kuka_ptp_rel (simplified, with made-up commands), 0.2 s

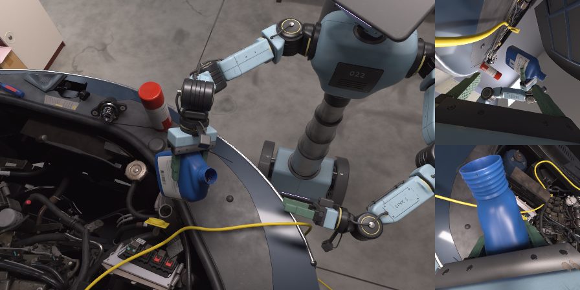R joints 87 44 -38 76 56 -101 -33, 598 -400 1409, 61 -1 -79, 58 -68 46, 62. L joints 83 8 -88 50 -1 50 -161, 576 -131 1294, -3 -100 1, 43 0 90, 110. Torso joints 455. Camera 863 -207 2163, -43 -17 -89, -28 96 -5

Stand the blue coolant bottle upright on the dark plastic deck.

R: PTP_REL {A1 -7.05, A2 2.55, A3 6.63, A4 5.59, A5 6.52, A6 4.86, A7 7.62}
R: GRIP(52.9)
L: PTP_REL {A1 0.54, A2 -0.06, A3 -1.62, A4 -0.25, A5 2.14, A6 0.17, A7 -1.09}
SET_torso({t1 1.3})
